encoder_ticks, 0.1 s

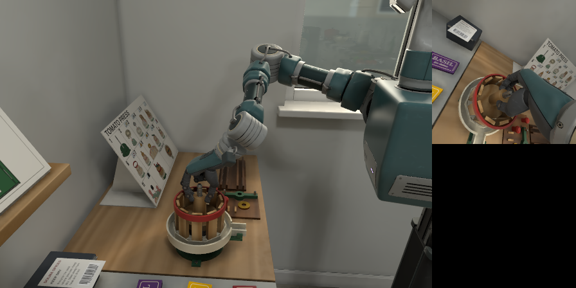R joints 101 20 -110 116 54 -78 105, 492 55 158, 2 0 -100, 100 0 2, 24, tips 15 28 124, 23 66 125, 6 68 125, -10 42 56, -22 42 51. Torso joints 697. Base. Camera 292 682 609, 23 -88 -42, -97 -26 2
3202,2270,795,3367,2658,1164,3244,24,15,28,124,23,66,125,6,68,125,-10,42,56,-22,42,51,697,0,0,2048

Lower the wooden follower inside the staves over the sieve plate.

3203,2270,796,3366,2660,1164,3243,24,15,27,124,23,66,125,6,68,125,-11,42,57,-21,41,52,697,0,0,2048
